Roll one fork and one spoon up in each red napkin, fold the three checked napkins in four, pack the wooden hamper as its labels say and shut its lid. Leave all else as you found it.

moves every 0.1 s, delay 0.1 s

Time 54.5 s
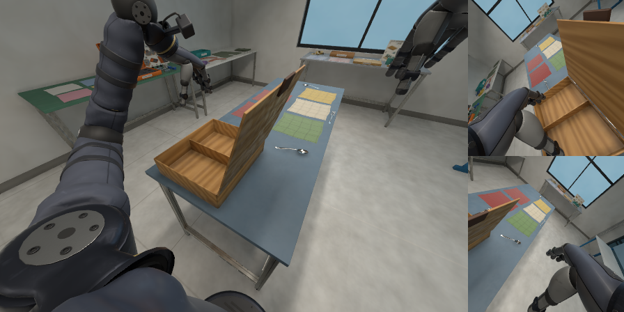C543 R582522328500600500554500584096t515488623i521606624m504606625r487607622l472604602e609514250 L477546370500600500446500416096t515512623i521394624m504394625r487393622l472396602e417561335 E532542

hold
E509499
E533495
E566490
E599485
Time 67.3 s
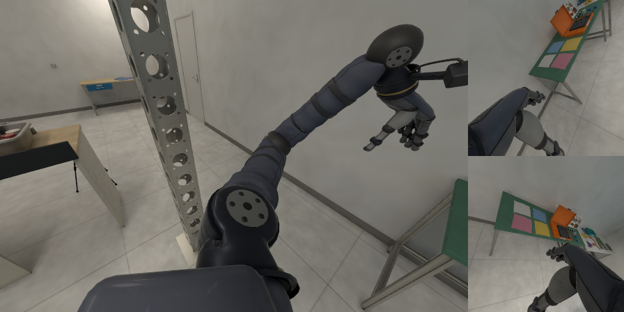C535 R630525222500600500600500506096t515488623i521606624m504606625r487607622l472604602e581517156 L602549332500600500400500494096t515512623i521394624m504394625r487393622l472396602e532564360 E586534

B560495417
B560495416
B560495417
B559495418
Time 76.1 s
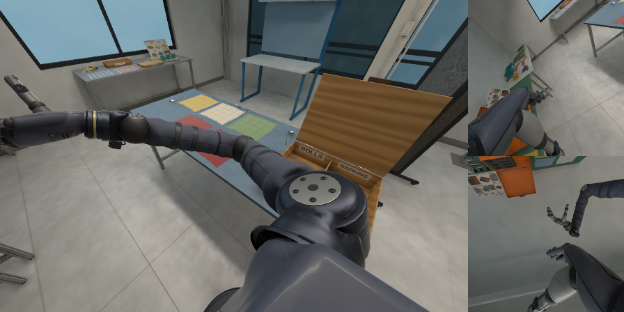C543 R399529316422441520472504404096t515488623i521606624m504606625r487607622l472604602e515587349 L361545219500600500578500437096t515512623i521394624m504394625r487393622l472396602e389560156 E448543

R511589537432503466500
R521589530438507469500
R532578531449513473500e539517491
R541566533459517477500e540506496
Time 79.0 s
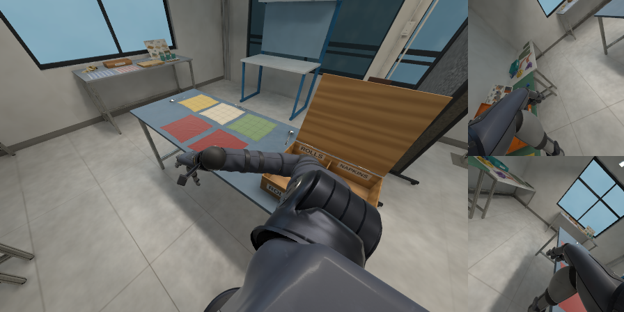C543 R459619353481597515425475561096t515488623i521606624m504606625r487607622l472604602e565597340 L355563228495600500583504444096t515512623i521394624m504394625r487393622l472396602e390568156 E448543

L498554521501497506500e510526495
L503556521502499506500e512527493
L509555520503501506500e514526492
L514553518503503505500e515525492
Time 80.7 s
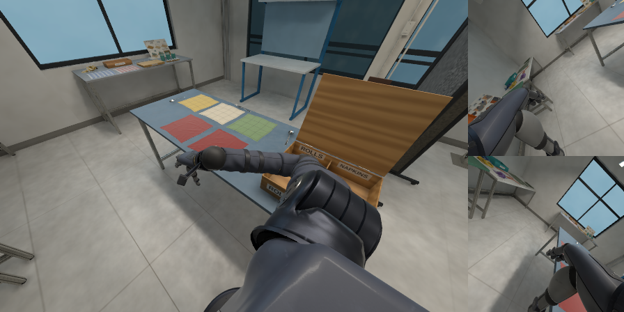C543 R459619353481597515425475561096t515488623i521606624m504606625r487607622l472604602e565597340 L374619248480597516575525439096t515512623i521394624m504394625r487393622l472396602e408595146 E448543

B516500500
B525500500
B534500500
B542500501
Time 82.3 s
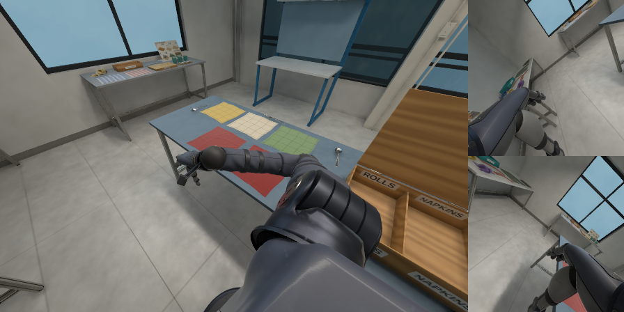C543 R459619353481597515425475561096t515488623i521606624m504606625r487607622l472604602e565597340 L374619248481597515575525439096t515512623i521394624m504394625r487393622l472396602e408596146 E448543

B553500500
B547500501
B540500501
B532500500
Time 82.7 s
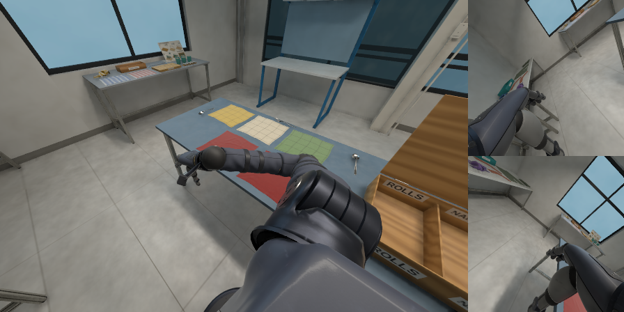C543 R459619353481597515425476561096t515488623i521606624m504606625r487607622l472604602e564597341 L374619248481597515575525439096t515512623i521394624m504394625r487393622l472396602e406596147 E448543

B523500500
B514500500
B506500500
B503500496
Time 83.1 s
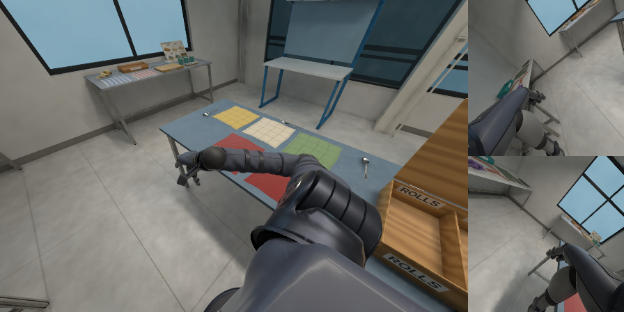C543 R459619353481597515425476561096t515488623i521606624m504606625r487607622l472604602e565597340 L374619248481597515575525439096t515512623i521394624m504394625r487393622l472396602e408595146 E448543

B503500490
B506500483
B509500477
L499500502 B512500470
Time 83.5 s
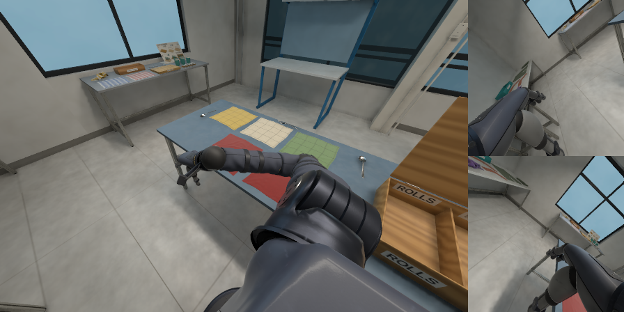C543 R458619353481597516425475561096t515488623i521606624m504606625r487607622l472604602e564597341 L373619248480597516575525439096t515512623i521394624m504394625r487393622l472396602e407596147 E448543

R500501501 L500500502500501500500 B515500464
R501500500 B518499457
R501500500500501500500 B520499451
B522499447
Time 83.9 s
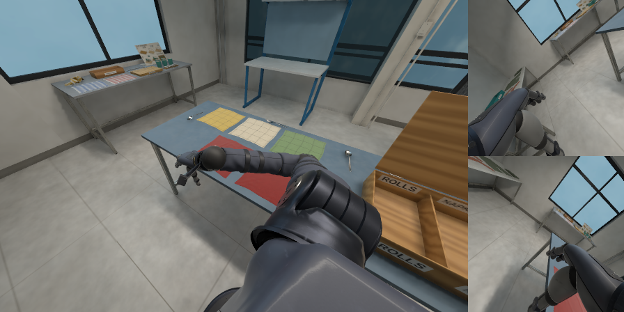C543 R459619353481597515425475561096t515488623i521606624m504606625r487607622l472604602e565597340 L374619248480597516575525439096t515512623i521394624m504394625r487393622l472396602e407596146 E448543

R500501501 B524499443
B526499437
R501500501 L500500501 B528498431
B529498427
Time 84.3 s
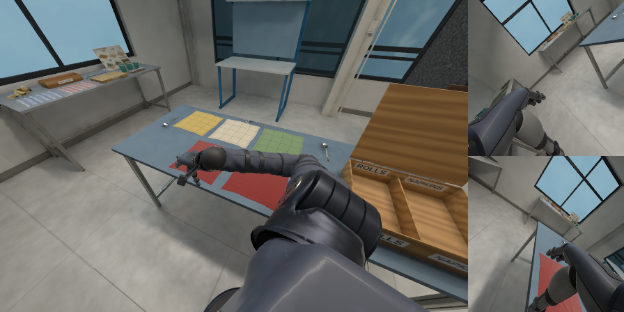C543 R459619353481597516425475562096t515488623i521606624m504606625r487607622l472604602e565597340 L374619248481597516575525439096t515512623i521394624m504394625r487393622l472396602e408596146 E448543

B531498425
B532498423
B533497419
B534497417
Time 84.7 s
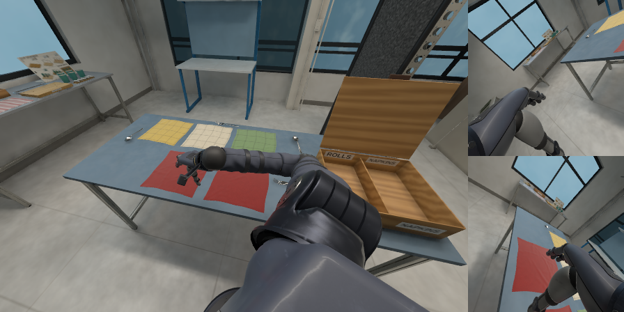C543 R459619353481597516425475562096t515488623i521606624m504606625r487607622l472604602e565597340 L374619248481597516575525439096t515512623i521394624m504394625r487393622l472396602e407596146 E448543

B535497417
B535497417
B535497415
R501500500 B536497415
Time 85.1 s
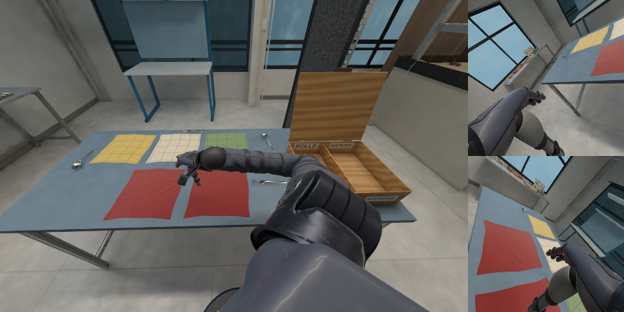C543 R459619353481597516425475562096t515488623i521606624m504606625r487607622l472604602e565597340 L374619248481597516575525438096t515512623i521394624m504394625r487393622l472396602e408596146 E448543

B535497416
B534497417
B533497419
B533497422
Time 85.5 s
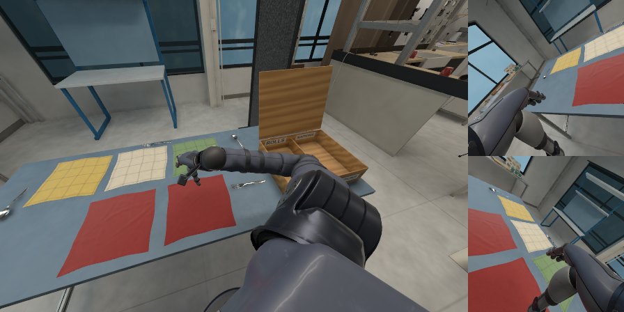C543 R459619353481597516425475562096t515488623i521606624m504606625r487607622l472604602e566597340 L374619248481597516575525438096t515512623i521394624m504394625r487393622l472396602e408596146 E448543

B532497425
B530498428
B528498432
B527498436
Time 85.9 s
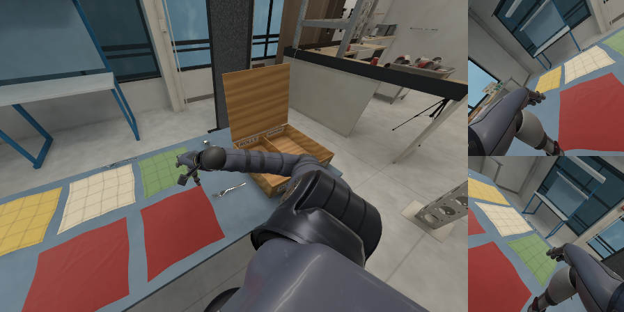C543 R459619353481597515425475562096t515488623i521606624m504606625r487607622l472604602e566597340 L374619248481597516575525438096t515512623i521394624m504394625r487393622l472396602e408596146 E448543

B525498440
B523498445
B520498450
R500499499 B518499456
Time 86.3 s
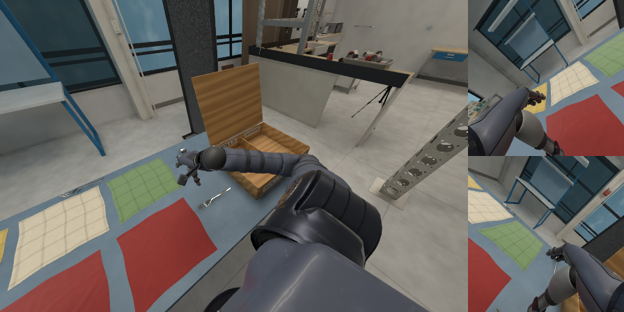C543 R459619353481597515425475562096t515488623i521606624m504606625r487607622l472604602e565597340 L374619248481597516575525438096t515512623i521394624m504394625r487393622l472396602e408596146 E448543

B516499463
B513499468
L500500499 B510499473
R500500499 B508499479
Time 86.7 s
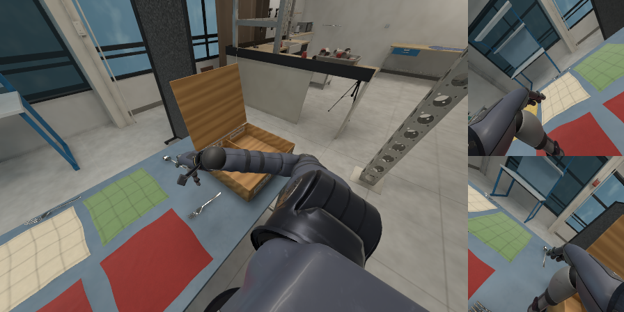C543 R459619353481597515425475562096t515488623i521606624m504606625r487607622l472604602e565597340 L374619248481597516575525438096t515512623i521394624m504394625r487393622l472396602e408596146 E448543

L501499498 B505499486
R499500499 L500499498
hold
hold
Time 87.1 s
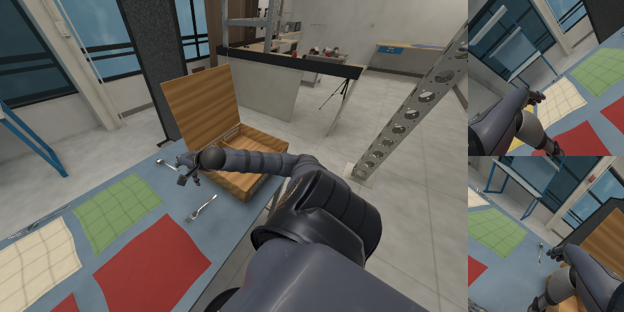C543 R459619353481597515425475562096t515488623i521606624m504606625r487607622l472604602e565597339 L374619248481597516575525438096t515512623i521394624m504394625r487393622l472396602e408595145 E448543

hold
hold
hold
hold
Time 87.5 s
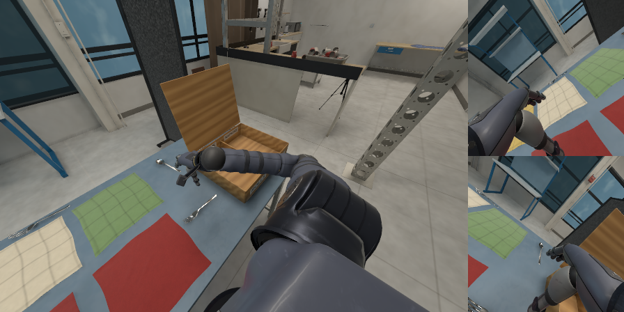C543 R458619353481597516425475562096t515488623i521606624m504606625r487607622l472604602e565598340 L374619248481597516575525439096t515512623i521394624m504394625r487393622l472396602e407595146 E448543

hold
B500500500 E501500
E513503
E540508
E574516
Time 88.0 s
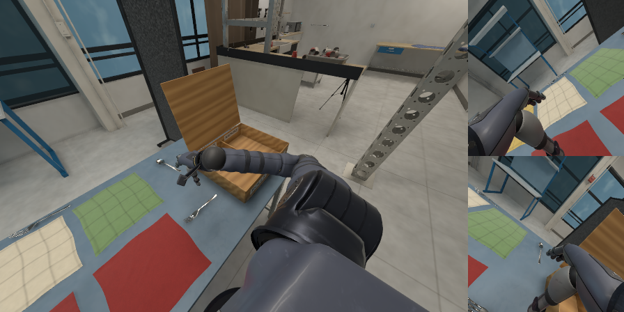C543 R460619353481597516426475562096t515488623i521606624m504606625r487607622l472604602e566598339 L374619249481597516574525438096t515512623i521394624m504394625r487393622l472396602e407595147 E449543

E605523
E626528
E633529
E624527
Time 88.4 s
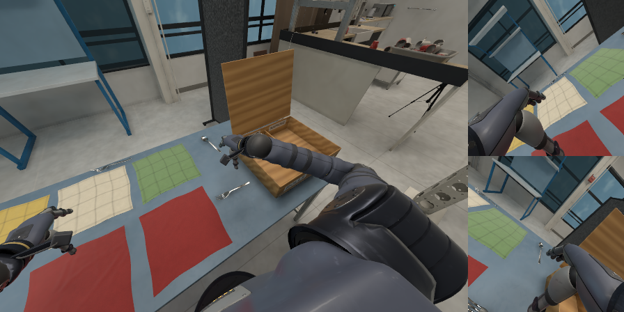C548 R509617362488597522454475586096t515488623i521606624m504606625r487607622l472604602e602596309 L390617297488597522546525415096t515512623i521394624m504394625r487393622l472396602e383594190 E471548

E600522
E564514
hold
hold
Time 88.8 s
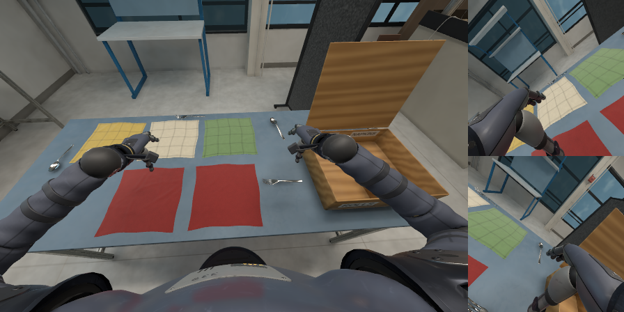C554 R564616348498597525495475597096t515488623i521606624m504606625r487607622l472604602e626594261 L429615340498597525505525403096t515512623i521394624m504394625r487393622l472396602e377592246 E496553

hold
hold
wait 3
Ri499500500m500496500
Ri498500500m500476497r500484501l500495503
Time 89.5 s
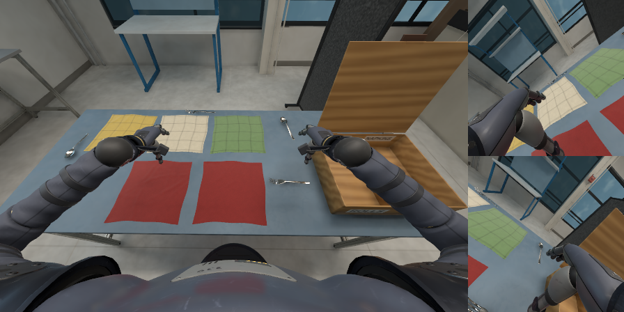C555 R572615344500597525502475597096t515488623i521606624m504606625r487607622l472604602e628594253 L437615345500597525498525403096t515512623i521394624m504394625r487393622l472396602e378591255 E500554

Ri496500500m501450480r500456492l502471507
Ri495500500m502446457r502439465l507442491
Rm502468458r503454448l507443462
Rm501489475r502481457l503469453
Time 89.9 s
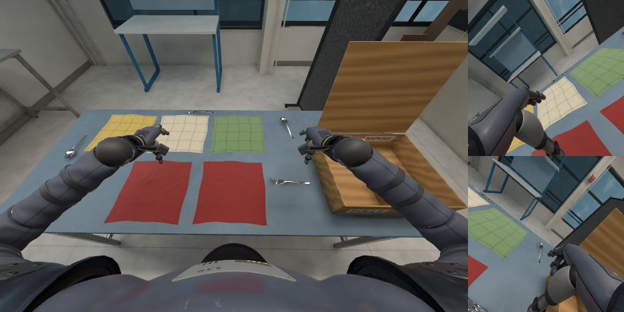C555 R572615344500597525502475597074t515488623i516605624m505548593r489548599l477555602e628594253 L437615345500597525498525403096t515512623i521394624m504394625r487393622l472396602e378591255 E500554

Rl501495470
Rm500499495l500501491
Rt500502501i500498501r500501498l501501496
R500507498499500500500t500504501i500496501
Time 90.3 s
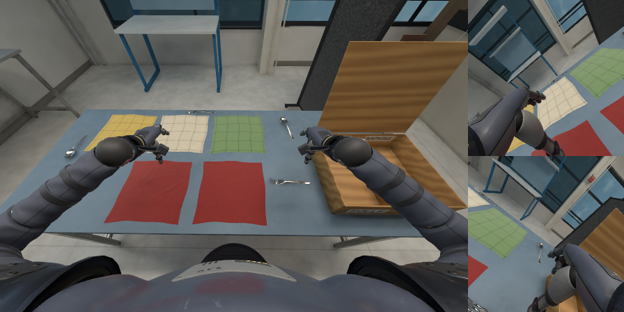C555 R572615344500597525502475597071t515488623i515604624m506544577r490540567l478539562e628594253 L437615345500597525498525403096t515512623i521394624m504394625r487393622l472396602e378591255 E500554

R499516496497500500500t500515503i500485503m500500497r500500497l501500497
R499524494495501500500t500506501i500496500m500500499r500499500l500500499
R499529492495501500500t500506500i500495499r500500501
R499533491494500500500t500506499i500494493m500500501l500500501
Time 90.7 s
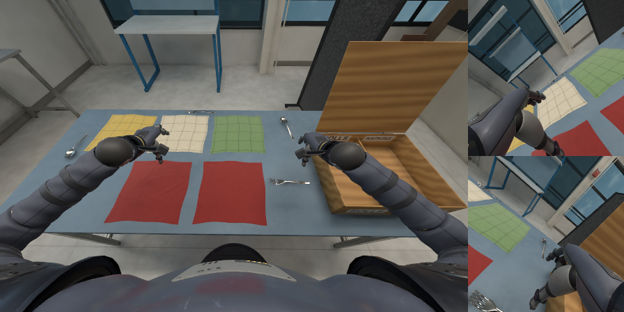C555 R572623342500598520503480598056t515497625i515594626m506544573r490540565l479539559e627595252 L437615345500597525498525403096t515512623i521394624m504394625r487393622l472396602e378591255 E500554

R499535491493500500500i500490489
R499536491493501500500t500504497i501488483
R499537490494501500500t500507492i500495490
R499534491494501500500t500511484i501490494
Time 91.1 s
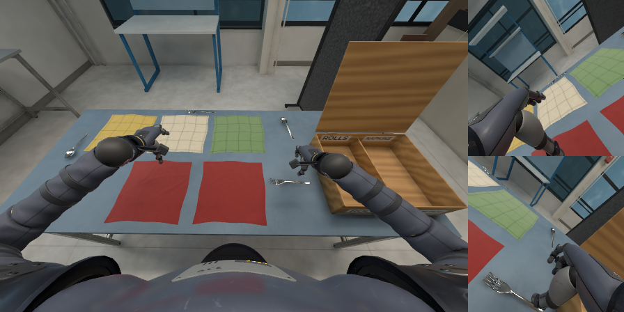C555 R571638338500599510503490599041t516505623i516579611m506544574r490540567l479539560e625599249 L437615345500597525498525403096t515512623i521394624m504394625r487393622l472396602e378591255 E500554

R500532492494501500500t500510485i500494498
R499528493495500500500t500509490i501490499
R499524493495500500500t501509496
R500514496t502511499i501495500
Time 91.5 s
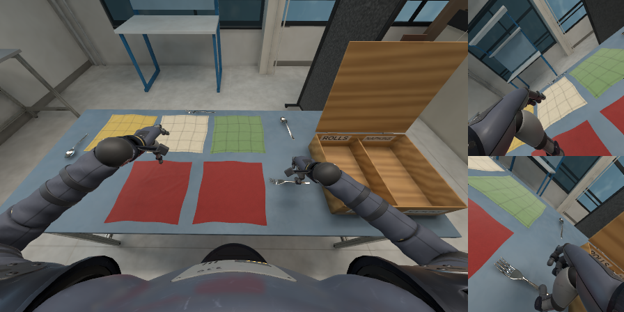C555 R571650334500600503504497600026t516517608i517572608m506544574r490540567l479539560e622603246 L437615345500597525498525403096t515512623i521394624m504394625r487393622l472396602e378591255 E500554

Rt501503499i501496498r500500499l500500499
R500500500t499496500i500498500
Rt500501500i500499500
hold
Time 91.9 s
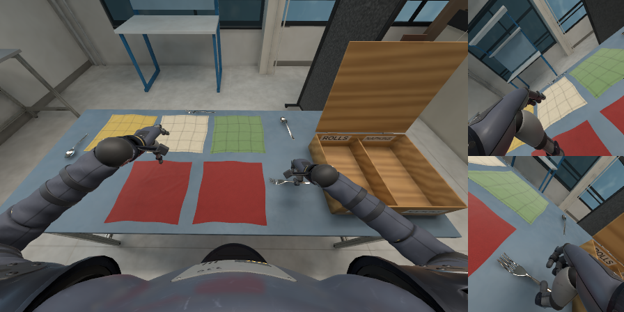C555 R571654333500600500504500600018t516522606i517566608m506544574r490540566l478539559e622604246 L437615345500597525498525403096t515512623i521394624m504394625r487393622l472396602e378591255 E500554

Rl500500501
Rt500502499i500496499
R500503500t500501500i500499500
R500508500t500502499i500497499l501500500
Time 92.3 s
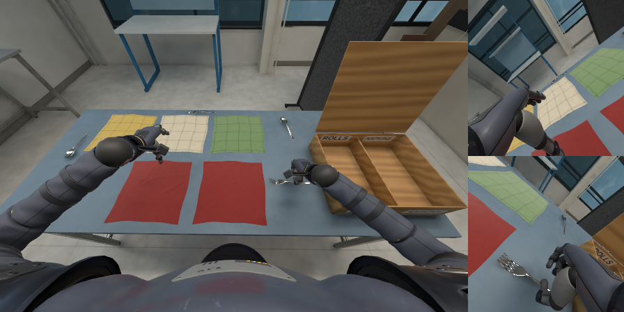C555 R571654333500600500504500600012t517527606i518564607m506544574r490540566l478539560e622604246 L437615345500597525498525403096t515512623i521394624m504394625r487393622l472396602e378591255 E500554

R500514500t501506498i501494498m500500497r500500497l501500497
R501518501t500501500i500499500m500500501r500500501l501500500
R501521501t500503500i500498500m500500499r500500499l500500499
R501522501t500499501i499503501m500500502r500500502l500500501e496504499
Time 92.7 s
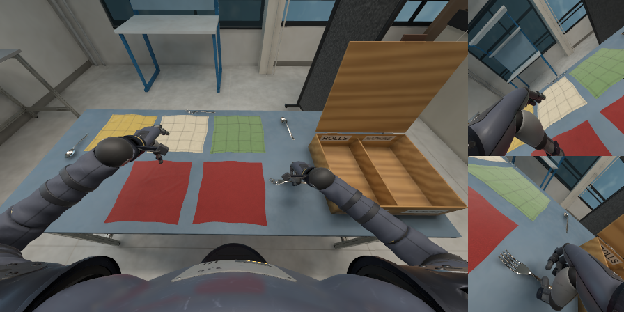C555 R571659333500600500504500600007t518531605i518561606m506543572r490540564l479539558e620605245 L437615345500597525498525403096t515512623i521394624m504394625r487393622l472396602e378591255 E500554

R501520501t500500501
R501516501
R500512500
R500506500
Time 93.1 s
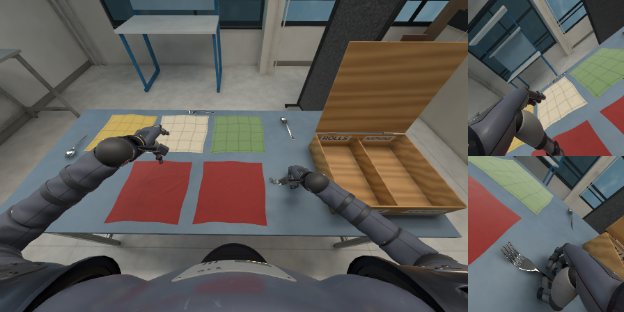C555 R571669334500600500504500600008t517530606i518564607m506543574r490540566l479539559e618608245 L437615345500597525498525403096t515512623i521394624m504394625r487393622l472396602e378592255 E500554

hold
hold
R500501500
R500502500
hold
R500502500i500500501
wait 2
Rt500505500i500496501
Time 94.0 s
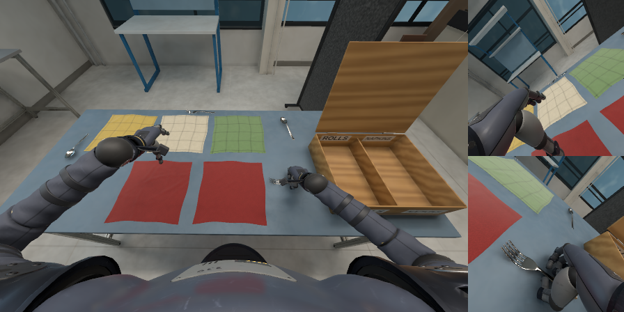C555 R572670334500600500504500600008t517530606i518563607m506543574r490540566l479539559e618608245 L437615345500597525498525403096t515512623i521394624m504394625r487393622l472396602e378592256 E500554

hold
Ri500495500
R500502499i500495500
Rt500501500
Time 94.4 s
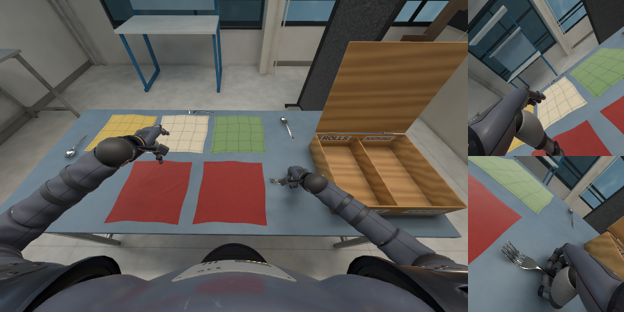C555 R572670334500600501504499600002t517535606i518560607m506543574r490540566l479539559e618608245 L437615345500597525498525403096t515512623i521394624m504394625r487393622l472396602e378592255 E500554

Rt500501500i500496501
R500501499t500502500i500496501
R500498499t500498500i500500501
R500495499t500501499i500499499m500500499r500500499
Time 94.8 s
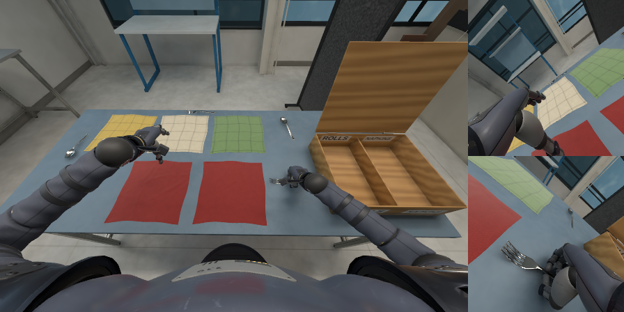C555 R572669334500600501504499600000t517536607i519556608m506543574r490540566l479539559e618608245 L437615345500597525498525403096t515512623i521394624m504394625r487393622l472396602e378592255 E500554

R500491499t501503497i501497497m500500497r500500497l500500497
R500490500t501503498l501500497
R500490500t501503499i501497499m500500497r500500497
R500490500m500500497r500500497l501501498
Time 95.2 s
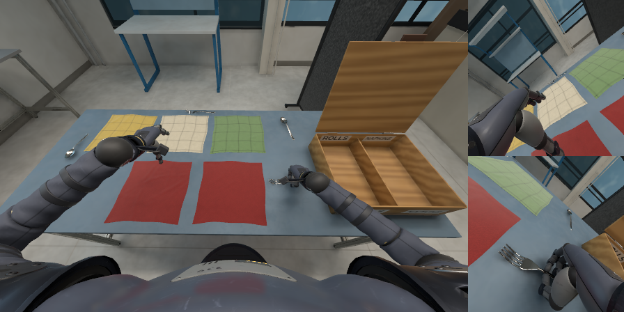C555 R571666334500600500504500600000t518536605i519555607m506543572r490540564l479539557e619607245 L437615345500597525498525403096t515512623i521394624m504394625r487393622l472396602e378592255 E500554

R500490500t500503499i500497499m500500497r500500497l500500498
R500491500m500500497r500500497l500500498
R500495500m500500497l500501498
R500498500
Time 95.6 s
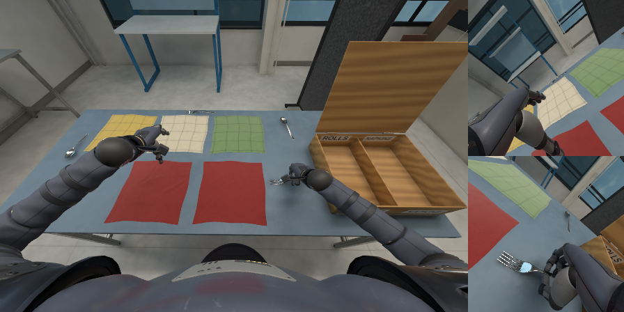C555 R571662334500600500504500600000t518536606i519555608m506543568r490540560l479539555e620606245 L437615345500597525498525403096t515512623i521394624m504394625r487393622l472396602e378592255 E500554

Rt500504499m500501498r500501499l500501499
hold
Rt501505498i501495498r500501499
Rt501508496i502492496r499501499
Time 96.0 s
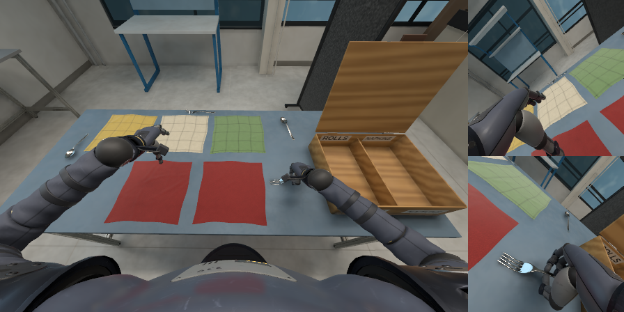C555 R571662334500600500504500600000t517537606i519555608m506544565r490541559l479541553e620606245 L437615345500597525498525403096t515512623i521394624m504394625r487393622l472396602e378592255 E500554

Rt501512494i502489493m500500499l500501499
Ri502489493m500500498r500501498
R500499500t502512494i501488493l500501499
R500496500r500501499l500500499
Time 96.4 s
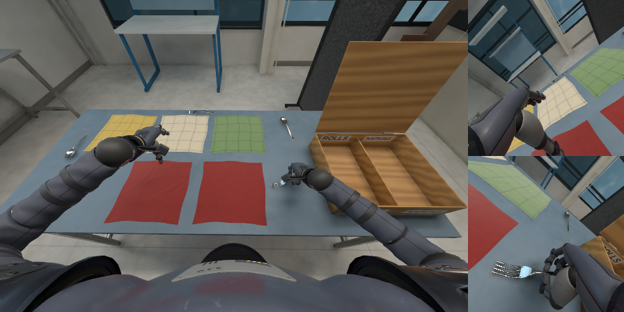C555 R571662334500600500504500600000t517538606i521554608m506544565r490541558l478541552e620606245 L437615345500597525498525403096t515512623i521394624m504394625r487393622l472396602e378592255 E500554

R500492500r500501499
R500491500
R500491500
R500491500
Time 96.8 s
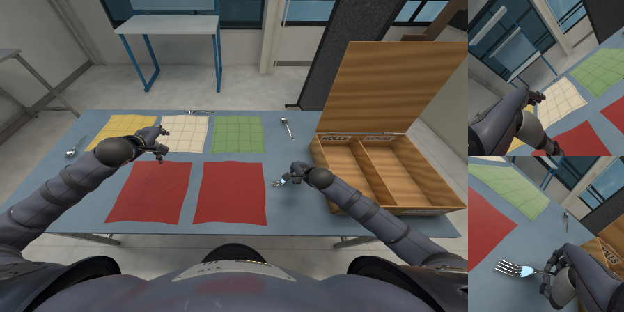C555 R571659334500600500504500600000t516538606i519554608m506544563r490543556l478542551e621605246 L437615345500597525498525403096t515512623i521394624m504394625r487393622l472396602e378592255 E500554

R500491500
R500494500
hold
hold
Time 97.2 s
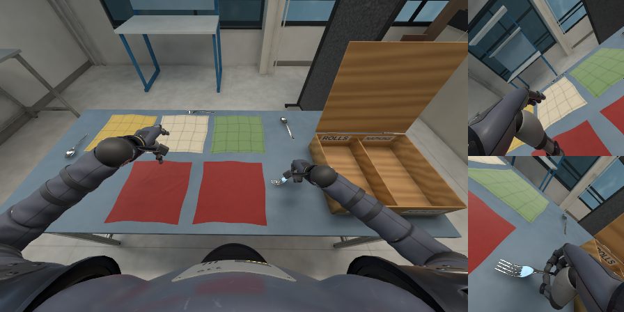C555 R571656334500600500504500600000t516538606i519554608m506544563r490543556l478542551e621604246 L437615345500597525498525403096t515512623i521394624m504394625r487393622l472396602e378592255 E500554

hold
R494498497500501502500
R487496494500502505500
R482495492499502506500
R480495492499502506500
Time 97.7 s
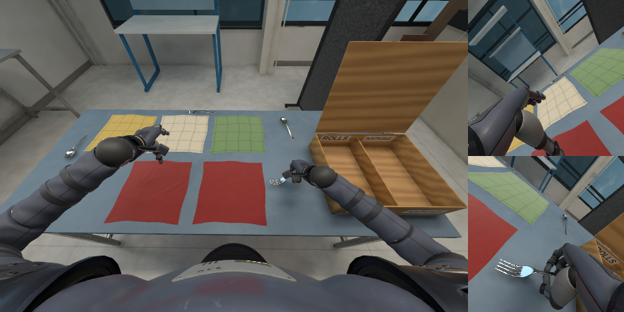C555 R569655333497600500506500600000t516538606i519554608m506544563r490543556l478542551e621605245 L437615345500597525498525403096t515512623i521394624m504394625r487393622l472396602e378592255 E500554

R478495491500502507500
R477495490500502508500
R475495490499503508500
R473497489499503509500e490510497
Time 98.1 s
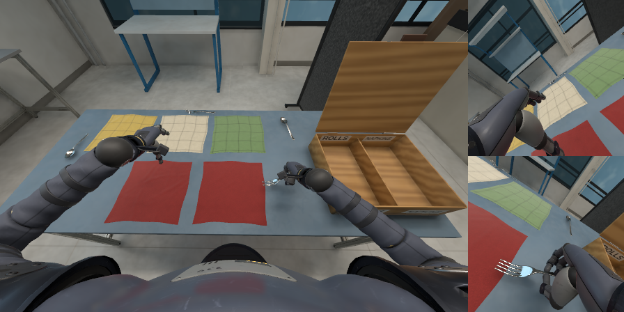C555 R559653329487599500509501600000t516538606i519554608m506544563r490543556l478542551e618608244 L437615345500597525498525403096t515512623i521394624m504394625r487393622l472396602e378592255 E500554

R471498489499503509500e489511496
R471498489499503509500e487513495
R470498489500503510500e484514493
R469500489500503509500e482514492
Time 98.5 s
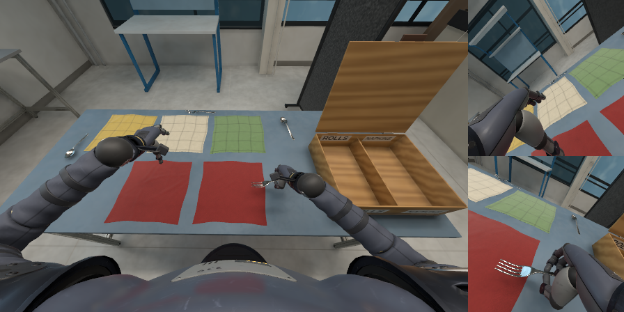C555 R546652324474597500513504599000t516538606i519554608m506544563r490543556l478542551e613613242 L437615345500597525498525403096t515512623i521394624m504394625r487393622l472396602e378591255 E500554

R467501489499502507500e478515495
R465502489499502504500e475516498
R464503489500501503500e474517498
R464504490500501503500e473516497
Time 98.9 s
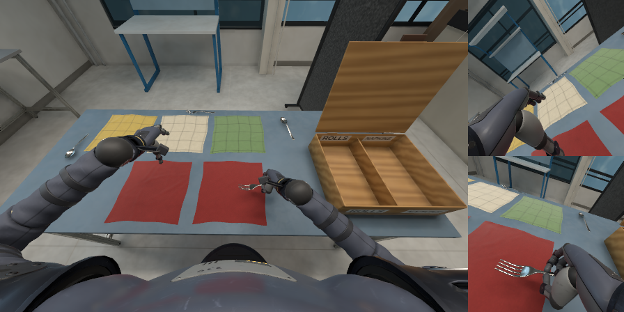C555 R532652320464593500516506598000t516538606i519554608m506544563r490543556l478542551e603620240 L437615345500597525498525403096t515512623i521394624m504394625r487393622l472396602e378592255 E500554

R465507490499501503500
R467508490500501503500
R470509491500501503500
R472509492500500503500t504511494m500501499
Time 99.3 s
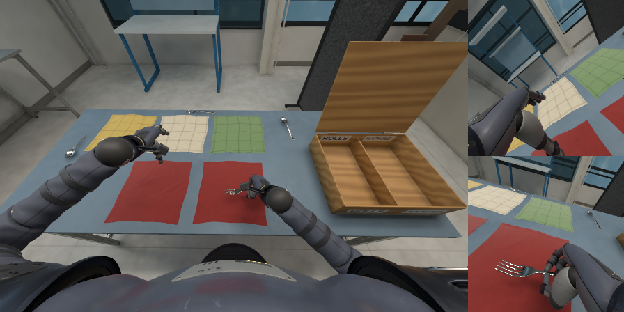C555 R517655316460592500517507598000t516538606i519554608m506544563r490543556l478542551e592626239 L437615345500597525498525403096t515512623i521394624m504394625r487393622l472396602e378592255 E500554

R476510494500500502500
R479510494500501502500
R484512495
R487514496500500501500t502510495i502492495
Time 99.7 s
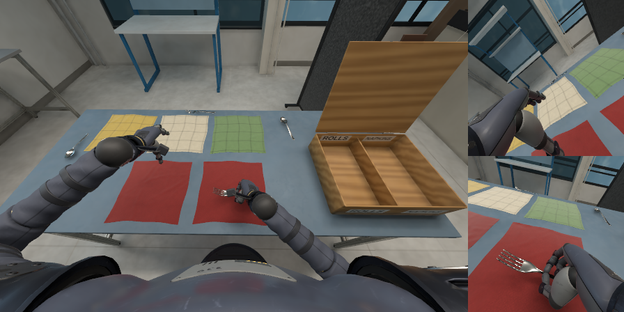C555 R507658313457590501518508598000t518538606i519553607m506545562r490543556l478542551e583629236 L437615345500597525498525403096t515512623i521394624m504394625r487393622l472396602e378592255 E500554

R490516497t501507497i501494497m500499501e495502499
R493516498t501504499i501497499m500499503r500500502l501499501
R496510499t501503499i501498499m500499504r500499503l501499503
Rt501503498m500499505r500499504l501499503
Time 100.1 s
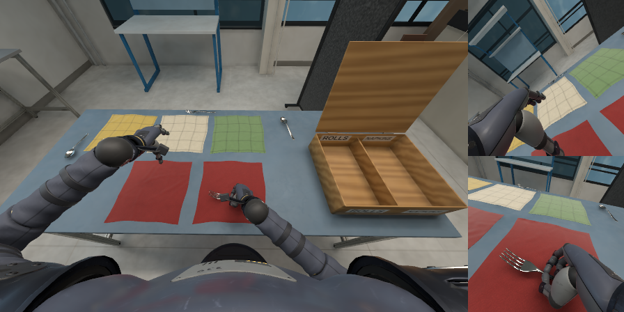C555 R501665312456590501518508598000t518538607i519552608m506544563r490543557l478541551e580630235 L437615345500597525498525403096t515512623i521394624m504394625r487393622l472396602e378591255 E500554

Rl500499503
Rr500499502
R501500500t500503498m500500501
R500502500500496500500
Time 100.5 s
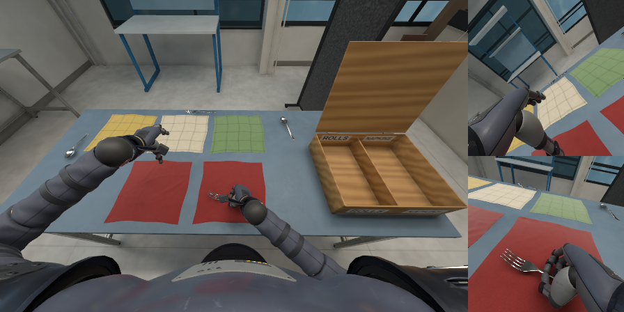C555 R501666312456590501518508598000t519538606i520553608m506543568r490541561l478540555e579630235 L437615345500597525498525403096t515512623i521394624m504394625r487393622l472396602e378591255 E500554

R500503500500492500500
R500503501500490500500
R500503501500491501500
R500502500500494500500
